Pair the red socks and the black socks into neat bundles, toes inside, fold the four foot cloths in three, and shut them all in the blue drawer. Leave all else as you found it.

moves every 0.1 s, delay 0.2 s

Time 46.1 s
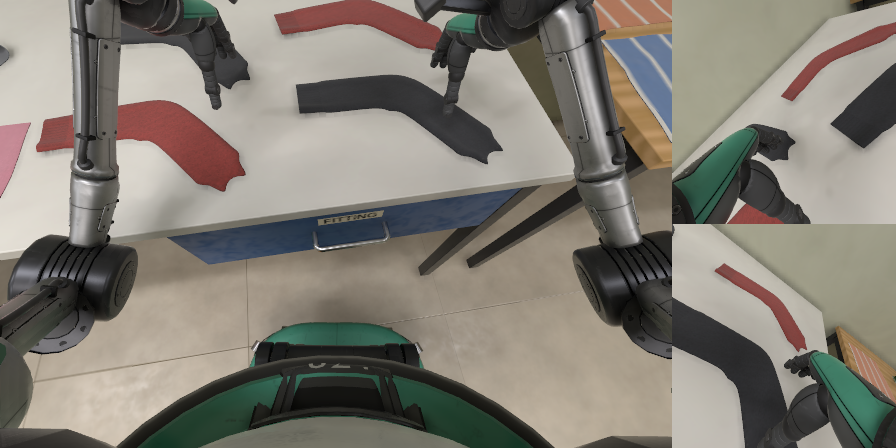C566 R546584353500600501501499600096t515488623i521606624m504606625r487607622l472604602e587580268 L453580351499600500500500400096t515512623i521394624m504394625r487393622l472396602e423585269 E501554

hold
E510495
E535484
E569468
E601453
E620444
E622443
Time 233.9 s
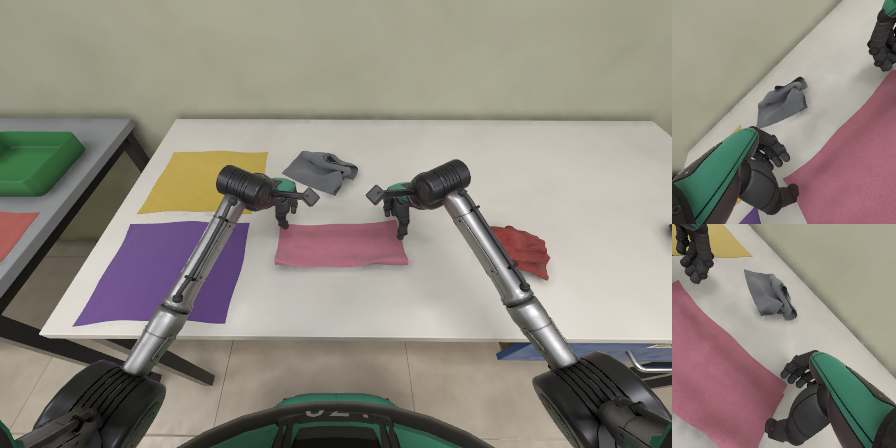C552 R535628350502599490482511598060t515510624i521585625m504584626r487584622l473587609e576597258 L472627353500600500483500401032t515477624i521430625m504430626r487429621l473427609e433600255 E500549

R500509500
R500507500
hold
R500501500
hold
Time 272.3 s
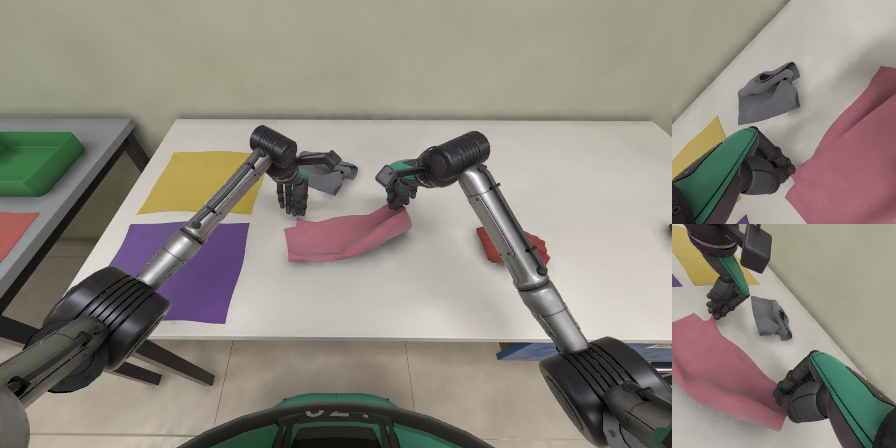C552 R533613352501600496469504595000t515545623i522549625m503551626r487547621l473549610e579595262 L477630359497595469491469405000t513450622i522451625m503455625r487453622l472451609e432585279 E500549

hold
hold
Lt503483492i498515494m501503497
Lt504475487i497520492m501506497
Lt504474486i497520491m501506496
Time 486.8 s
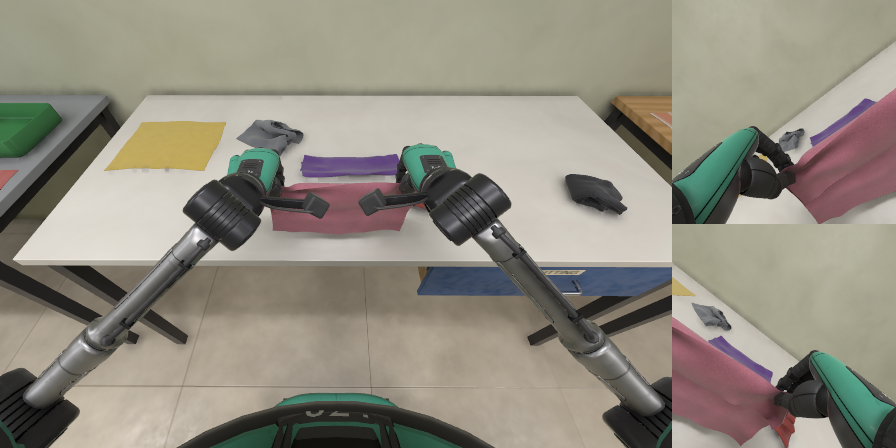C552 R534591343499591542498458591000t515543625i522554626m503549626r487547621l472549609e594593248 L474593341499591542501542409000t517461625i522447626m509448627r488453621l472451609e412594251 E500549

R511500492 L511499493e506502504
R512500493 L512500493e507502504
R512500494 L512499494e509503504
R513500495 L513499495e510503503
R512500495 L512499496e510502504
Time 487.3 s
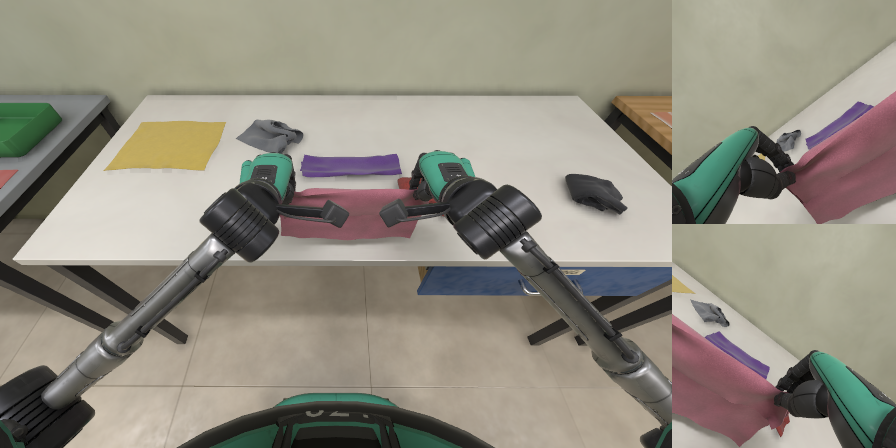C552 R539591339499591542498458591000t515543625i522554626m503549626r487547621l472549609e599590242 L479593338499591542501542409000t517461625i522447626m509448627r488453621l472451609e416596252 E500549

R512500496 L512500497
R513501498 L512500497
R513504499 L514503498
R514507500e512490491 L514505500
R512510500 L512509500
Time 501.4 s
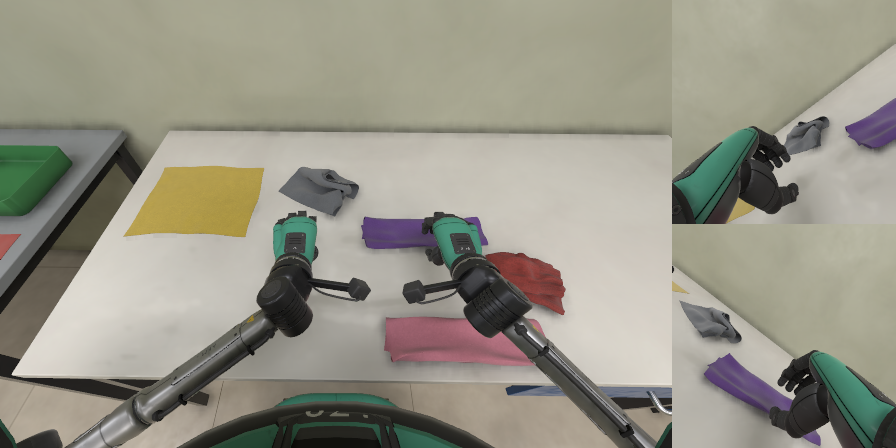C552 R549619332499587549499451587030t515524624i521569625m504569625r487570622l472571609e599590216 L486620331499587550501550413030t515476624i521431625m504431625r488430621l473428609e417600236 E500549

L496499505499501500500t500501500i500499500m500499500r500499500l500499500
L494499512498502500500t500506500i500493500m500493500r500493500l500493500
L493499517498503500500t500507500i500492500m500492500r500492500l500492500
L492499519497503500500t500506500
L490499521497504501500
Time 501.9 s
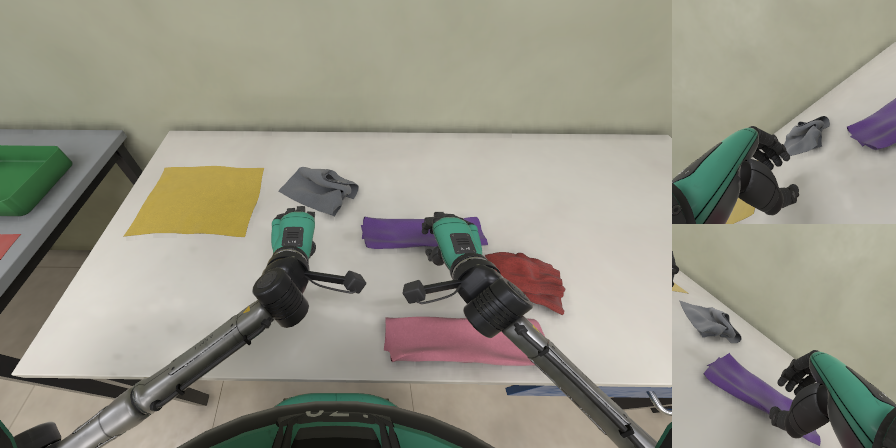C552 R549619332499587550499450587030t515524624i521569625m504569625r487570622l472571609e599590216 L484620336500588547499547412043t515482624i521424625m504424625r488423621l473421609e416599239 E500549

L489499523496505501500
L489499525496505501500
L489498526496505500500
L489498527495505500500e491488523
L489498528495505500500e491487524
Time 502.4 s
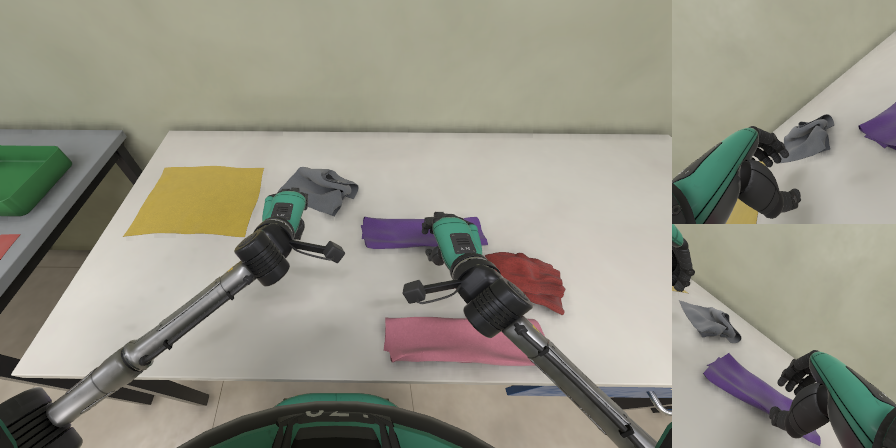C552 R549619332499587550499450587030t515524624i521569625m504569625r487570622l472571609e600590217 L479620347502591541491541409046t515484624i521423625m504423625r488422621l473420609e413595248 E500549

L489498528495506501500
L489499528495506501500
L491498528495506500500
L491499528495506500500
L492499527495506501500
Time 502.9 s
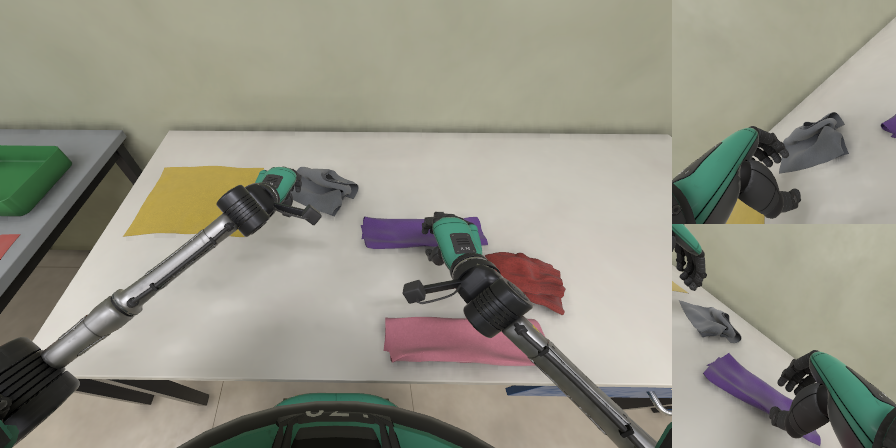C552 R549619332499587550499450587030t515524624i521569625m504569625r487570622l472571609e600590216 L474620362505595532481532407046t515484624i521423625m504423625r488422621l473420609e410589261 E500549

L493499526495506501500
L494498525495506501500
L495498525495506500500
L496500523495506501500
L497502522495506502500
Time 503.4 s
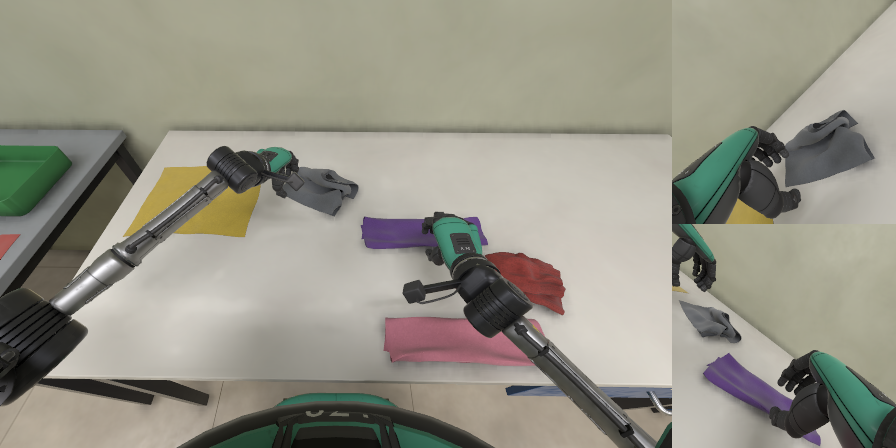C552 R549619332499587550499450587030t515524624i521569625m504569625r487570622l472571609e600590216 L470620375507597522470523407046t515484624i521423625m504423625r488422621l473420609e411581273 E500549

L498506521494505502500
L499511519494505502500
L499516516495504502500
L499518515495504502500
L499518513495504503500
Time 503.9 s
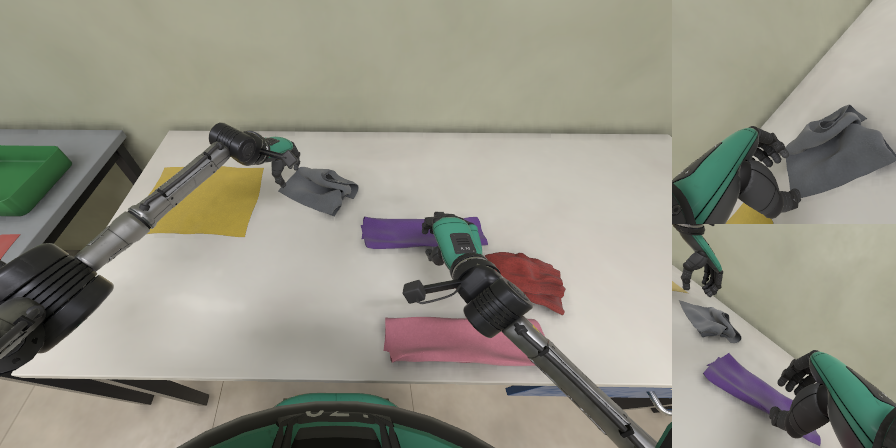C552 R549619332499587550499450587030t515524624i521569625m504569625r487570622l472571609e599590216 L469625385505599511461512409046t515484624i521423625m504423625r488422621l473420609e419576283 E500549

L500517512496503503500
L500515510497502502500
L500511508498502501500
L500506505
hold
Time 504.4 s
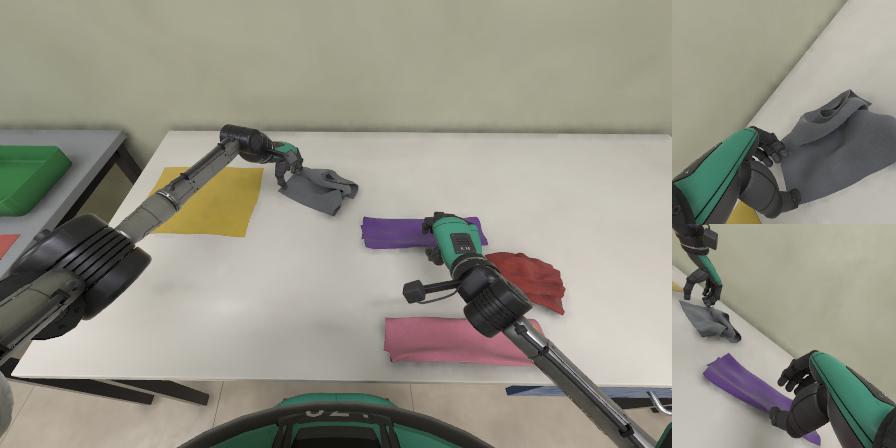C552 R549619332499587550499450587030t515524624i521569625m504569625r487570622l472571609e599590216 L468633391502600503456503410046t515484624i521423625m504423625r488422621l473420609e430572290 E500549

L499499500500500500500
L499499499
hold
L500501500
L501503500
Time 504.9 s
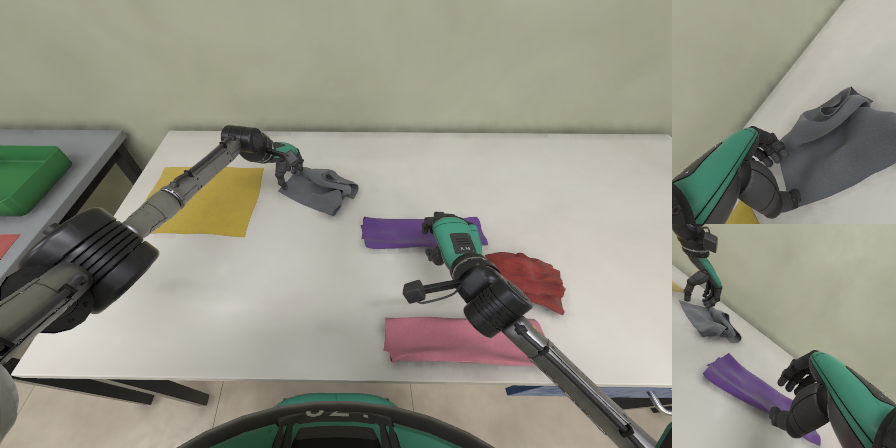C552 R549619332499587550499450587030t515524624i521569625m504569625r487570622l472571609e600590216 L468634391501600503455503411046t515484624i521423625m504423625r488422621l473420609e431571291 E500549

L503506500
L503507500
L503507500
L502504500
hold
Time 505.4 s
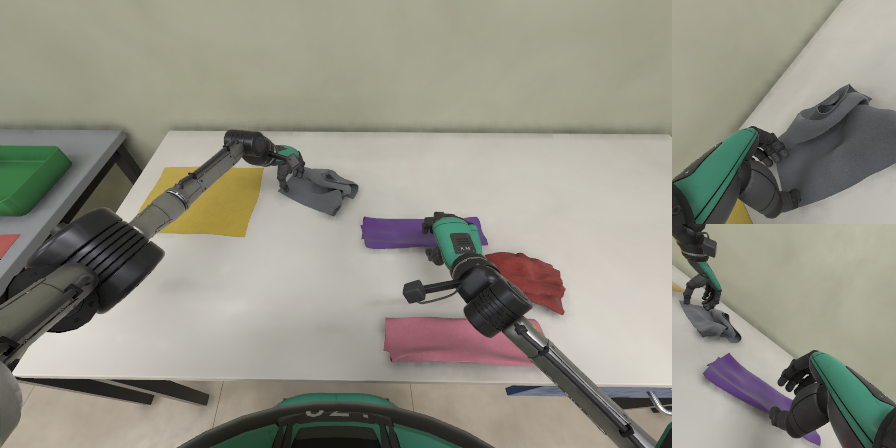C552 R549619332499587550499450587030t515524624i521569625m504569625r487570622l472571609e599590216 L469637392501600503455503411046t515484624i521423625m504423625r488422621l473420609e433571291 E500549

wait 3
L500500500
L501501501t501500500
hold
hold
L500500500
hold
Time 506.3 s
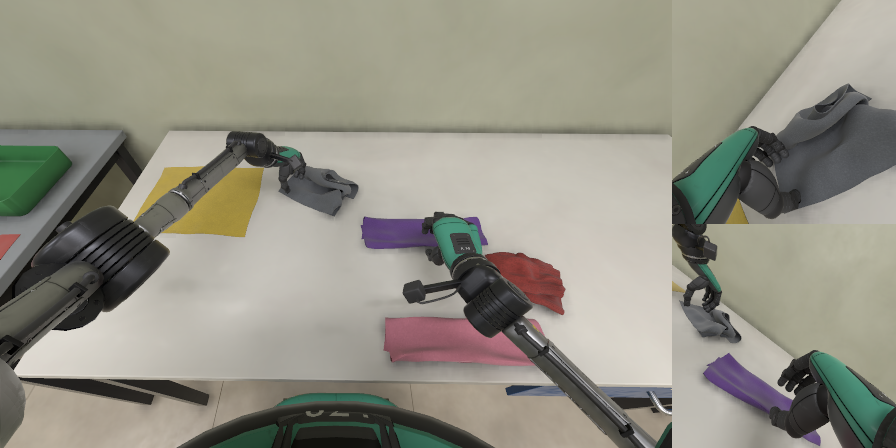C552 R549619332499587550499450587030t515524624i521569625m504569625r487570622l472571609e599590217 L470637392501600503455503411047t515484624i521423625m504423625r488422621l473420609e434571292 E500549

L500501500
L500502500
L500503500
Lt501499500
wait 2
Lt500495500i500505500m500504500r500505500l500504500
hold
Li500505500m500504500r500505500l500504500
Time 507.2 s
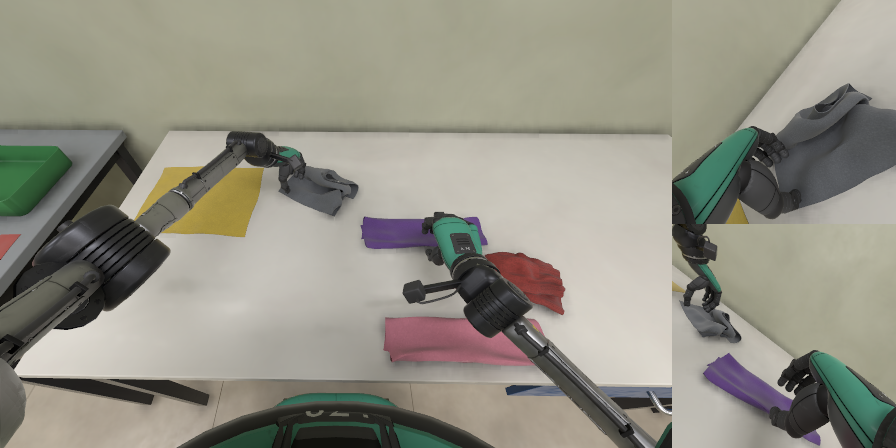C552 R549619332499587550499450587030t515524624i521569625m504569625r487570622l472571609e599590217 L470637392501600502455503411047t515484624i521423625m504423625r488422621l473420609e434571292 E500549

Lt500495500i500505500m500504500r500505500l500504500
Li500505500m500504500r500505500l500505500
Lt500495500i500505500m500504500r500505500l500505500
Lt500495500i500505500m500504500r500505500l500505500
Lt500495500i500505500m500504500r500505500l500505500
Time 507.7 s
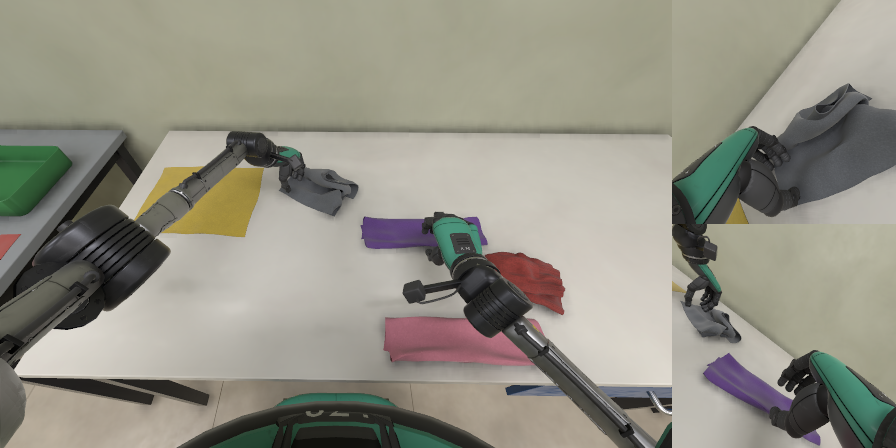C552 R549619332499587550499450587030t515524624i521569625m504569625r487570622l472571609e599590217 L470637392501600502455503411034t515480624i521432625m504430625r488431622l473428609e434571292 E500549

Lt500495500i500505500m500504500r500505500l500505500
Lt500494500i500505500m500504500r500505500l500505500
Lt500494500i500505500m500504500r500505500l500505500
Lt500494500i500506500m500504501r500505500l500505500
Lt501493500i500506500m500504501r500505500l500505500
